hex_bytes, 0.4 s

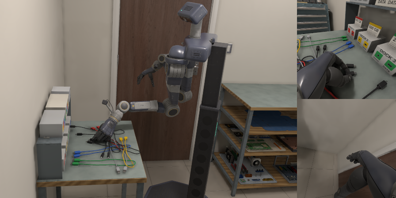R 34 700 2129, 0 100 0, -95 0 30, 96, tips 15 -12 123, 21 106 124, 4 106 125, -13 107 122, -28 104 102. L -237 819 1469, -65 76 -2, -3 0 100, 0, tips 16 -36 125, 16 -58 126, 7 -44 68, -10 -40 60, -21 -39 54. Base. Camera 834, 3 36 93, 100 -8 0

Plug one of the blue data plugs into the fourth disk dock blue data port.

80080080080080080000080080080080080080080080080080080080080080080087F80B74E7CB7F7843FFF7F785D8237F07AF81D8017F17E08017F57EC7FB7F37F2800800800
